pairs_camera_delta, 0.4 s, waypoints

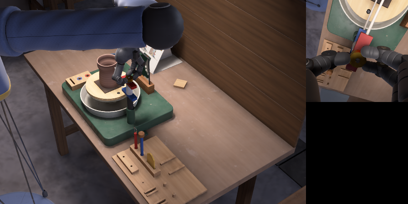R -97 -88 1739, 0 76 65, 62 -52 60, 18, tips 0 -22 158, 15 16 158, -15 20 160. Base. Camera 2106, 0 -76 -65

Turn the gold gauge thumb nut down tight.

position x=+2 y=+0 z=-1 rotation rx=+0.0 ry=+0.2 rz=+0.3 grip=+8 thumb thumb_x=+0 thumb_y=-5 thumb_z=+0 index index_x=+0 index_y=+5 index_z=+0 middle middle_x=+0 middle_y=+5 middle_z=+0 | base forward=+0 left=+0 turn_left=+0.0
